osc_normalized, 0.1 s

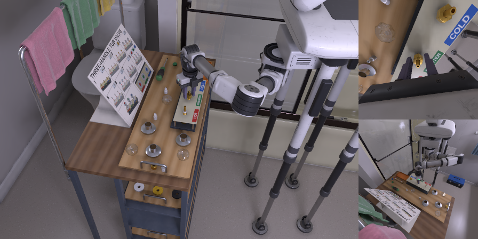R 594 -22 93, 0 0 -100, -88 -48 0, 31. Camera 663 1103 1096, -2 -69 -72, -100 1 2

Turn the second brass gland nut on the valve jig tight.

[0.000, 0.000, 0.000, 0.000, 0.000, 0.317, 0.43]
